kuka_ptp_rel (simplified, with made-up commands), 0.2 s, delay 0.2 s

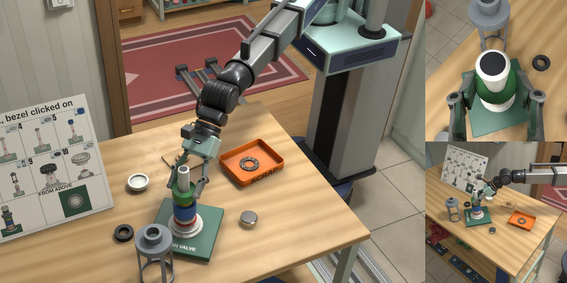R joints -38 89 126 126 0 -41 0, 746 539 151, 59 46 -67, 61 -79 0, 53. Torso joints 625. Camera 1029 1316 1021, -31 -68 -66, -91 41 1

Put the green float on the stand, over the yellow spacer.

PTP_REL {A1 0.02, A2 0.00, A3 -0.5, A4 -0.5, A5 0.09, A6 0.20, A7 -0.02}
GRIP(72.8)
